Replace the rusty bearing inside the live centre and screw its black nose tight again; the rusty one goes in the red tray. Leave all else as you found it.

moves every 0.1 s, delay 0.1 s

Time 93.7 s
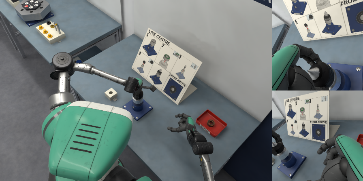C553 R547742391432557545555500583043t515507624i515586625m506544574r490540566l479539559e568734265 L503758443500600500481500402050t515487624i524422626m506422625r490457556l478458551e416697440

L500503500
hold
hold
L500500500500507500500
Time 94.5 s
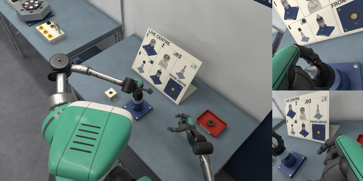C553 R547742391432557545555500583043t515507624i515586625m506544574r490540566l479539559e568734265 L503759443500600500458500409050t515487624i524422626m506422625r490457556l478458551e407700438

L499501500499551500500t503465491i498518496
L499501500499552500500
L499501500500550500500
L499501500500548500500t502462490i498520496m500519495
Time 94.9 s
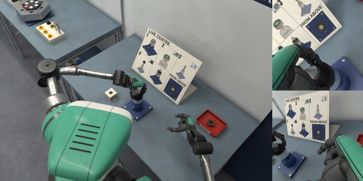C553 R547742391432557545555500583043t515507624i515586625m506544574r490540566l479539559e568734265 L503759443500600500410500456050t516487624i524422625m506422625r490457556l478458551e395704434

L499501500499546500500t502461488i498521495m500519494
L499501500499546501500e512496506
L499501500499548501500t502461489
L499501500499552501500
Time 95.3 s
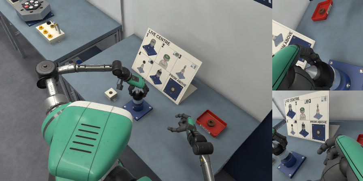C553 R547742391432557545555500583043t515507624i515586625m506544574r490540566l479539559e568734265 L503759443500600501402500520049t517486624i525422625m507422625r490457556l478458551e399703436

L499501500499555501500
L499500500499558501500t501463490i497521496e548496513
L499500500499559501500
L499500501500560501500t501464491m499519495e556496507
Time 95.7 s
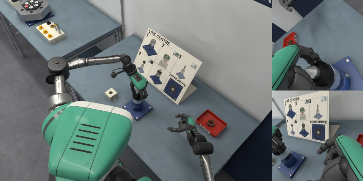C553 R547742391432557545555500583043t515507624i515586625m506544574r490540566l479539559e568734265 L504759443501600500444500583050t516486624i524421625m507422625r490457556l478458551e416702441

L499500501500560501500
L499500501501560502500e555497499
L499501500501560502500t500466491m500519494
L499501500501559502500e543496494
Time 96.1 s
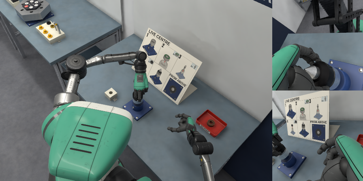C553 R547742390432557545555500583043t515507624i515586625m506544574r490540566l479539559e568734265 L503760443502600500523500597050t516486625i524421625m506421626r490457556l478458551e436702441

L499501500500545502500
L500501501501523502500
hold
hold
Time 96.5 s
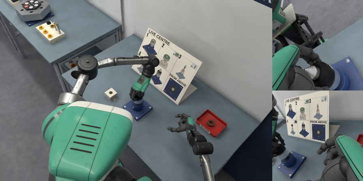C553 R547742391432557545555500583043t515507624i515586625m506544574r490540566l479539559e568734265 L503760443501600499568500574050t515486624i524421625m506422625r490457556l478458551e444701440

L500500501500500500500
hold
hold
hold
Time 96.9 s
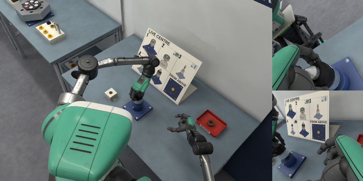C553 R547742391432557545555500583043t515507624i515586625m506544574r490540566l479539559e568734265 L503760443501600499568500573050t515486624i524421625m506422625r490457556l478458551e444701440

hold
L500501500501498501500t501480497i499511499m500510498
L500501500501497501500t500498500i500501500m500501500
L500501500501495501500t500501500i500499500m500499500
L500501500501490501500t500501500i500498500m500499500
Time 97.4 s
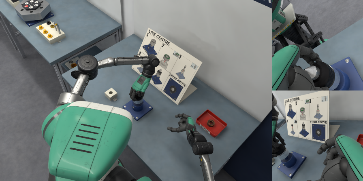C553 R547742391432557545555500583043t515507624i515586625m506544574r490540566l479539559e568734265 L503760443501600499565500576053t514488625i524420626m506420625r490457556l478458551e443701440

L500500501501472501500t501501500i500498500m500499500
L500499501500454500500t501502500i499498500m500498500e471502505
L499499501500443500500t501507500i499493500m500493500r500502502l500501501
L499499500500440499500t500505500m500493500r500502506l501502505e450500503
